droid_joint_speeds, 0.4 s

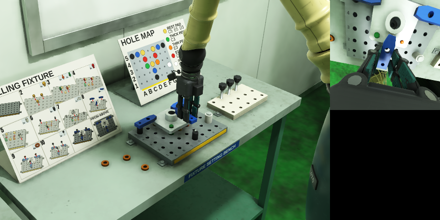R joints 143 10 -32 127 36 -20 -23, 500 -497 116, 1 -1 -100, -68 -73 0, 28. Torso joints 700. Camera 488 776 913, 6 -85 -53, -100 -9 3

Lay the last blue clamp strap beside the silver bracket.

[-0.02, 0.15, 0.08, 0.08, -0.03, 0.23, -0.12, 0.99, 0.000]
